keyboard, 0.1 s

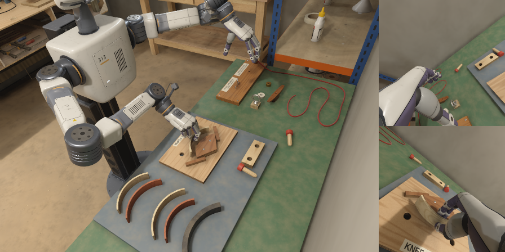R -64 762 710, 19 97 -12, 82 -23 -53, 7, tips 15 35 124, 24 57 126, 7 58 125, -10 42 56, -22 42 50. L 136 533 891, 0 100 0, -84 0 54, 96, tips 15 12 123, 21 -106 124, 4 -106 125, -13 -107 122, -28 -104 102. Base. Camera 831, -7 70 71, 99 10 0

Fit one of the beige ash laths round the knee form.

R> d8 s5 k1 l2 z31 thumb 0 -11 -1 index -1 5 -1 middle 0 7 0 ring 0 0 1 little 0 -1 3
